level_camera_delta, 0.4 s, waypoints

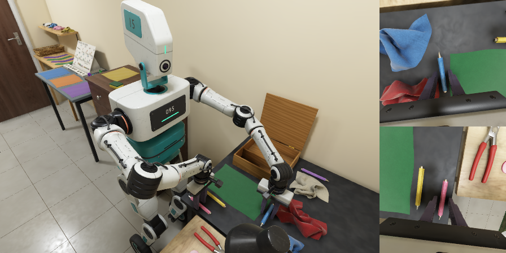R 44 864 608, -1 100 0, -69 -1 -72, 36. L 343 860 557, 0 100 0, -78 0 63, 34. Base. Camera 883, 0 58 82, 100 0 0

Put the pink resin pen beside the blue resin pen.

R500510500 L500500500 B500500500
